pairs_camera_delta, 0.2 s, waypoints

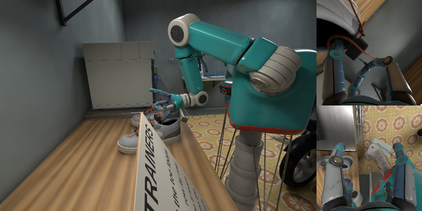R 232 -220 961, 2 96 29, 78 16 -61, 126, tips 0 -73 123, 73 0 123, 0 73 123, -73 0 123. L -17 9 648, -94 22 -26, 31 27 -91, 0, tips 0 5 111, 76 0 122, 0 -7 111, -77 0 122. Base. Camera 364, -3 -95 -30

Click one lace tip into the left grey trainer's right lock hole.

R: position x=+0 y=+0 z=+0 thumb thumb_x=+0 thumb_y=+0 thumb_z=+0 index index_x=+0 index_y=+0 index_z=+0 middle middle_x=+0 middle_y=+0 middle_z=+0 ring ring_x=+0 ring_y=+0 ring_z=+0 | L: position x=+0 y=+0 z=+1 rotation rx=+0.0 ry=+0.2 rz=+0.1 thumb thumb_x=+0 thumb_y=-17 thumb_z=-17 index index_x=+0 index_y=+0 index_z=+0 middle middle_x=+0 middle_y=+25 middle_z=-26 ring ring_x=+0 ring_y=+0 ring_z=+0 | base forward=+0 left=+0 turn_left=+0.0
